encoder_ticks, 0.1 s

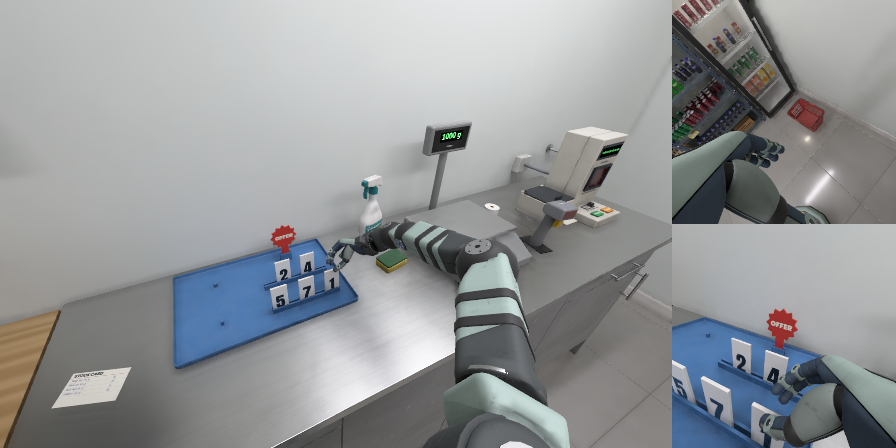R joints 107 73 43 60 9 -36 -39, 554 -528 1021, 22 61 -76, 94 -35 -1, 20, tips 12 24 105, 20 57 105, 5 57 105, -8 34 55. L joints 160 -12 -77 79 65 -95 20, 202 475 1459, 36 5 -93, 83 -47 30, 81, tips 13 10 103, 18 -89 104, 3 -89 105, -11 -90 102. Torso joints 822. Base. Head -47 33. Camera 114 -67 1576, 57 -61 -54, -73 -68 0
3267,2882,2541,2731,2150,1636,1608,20,12,24,105,20,57,105,5,57,105,-8,34,55,3873,1914,1177,2952,2782,967,2273,81,13,10,103,18,-89,104,3,-89,105,-11,-90,102,822,0,0,2048,1514,2422

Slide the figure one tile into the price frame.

3239,2881,2546,2738,2125,1653,1620,12,12,29,105,20,52,105,5,53,105,-8,34,55,3873,1915,1177,2952,2782,967,2273,81,13,10,103,18,-89,104,3,-89,105,-11,-90,102,822,0,0,2048,1514,2422
